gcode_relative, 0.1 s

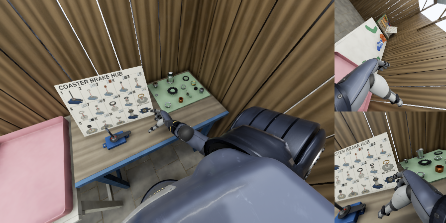R 444 -181 940, 56 64 -54, 80 -59 13, 72, tips 15 -12 123, 15 105 124, 6 43 74, -10 40 66, -21 39 60. L 476 443 1339, 100 1 7, -2 -92 40, 96, tips 15 12 123, 21 -106 124, 4 -106 125, -13 -107 122, -28 -104 102. Base. Head -36 55. Camera 109 -43 1518, 47 -34 -82, -59 -80 0

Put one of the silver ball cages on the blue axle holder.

T1 G91 G1 X-1.8 Y-23.1 Z0.4 A-2.1 B3.4 C-3.3 S72.1
